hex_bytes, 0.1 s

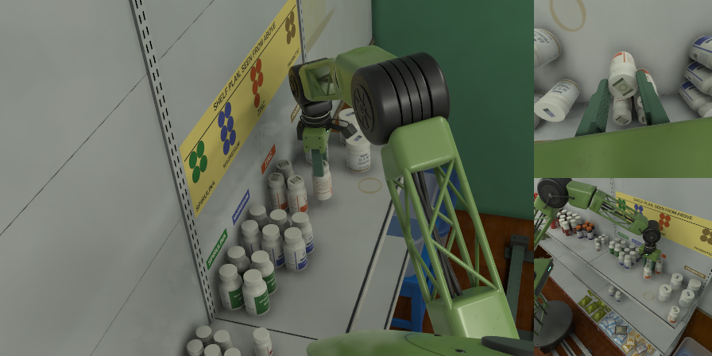R 9 1040 1351, 0 100 1, -22 1 -98, 38. Base. Camera 1145, -7 61 79, 99 11 0

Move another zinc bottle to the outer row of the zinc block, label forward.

8218427FB7E981796EB53800800800
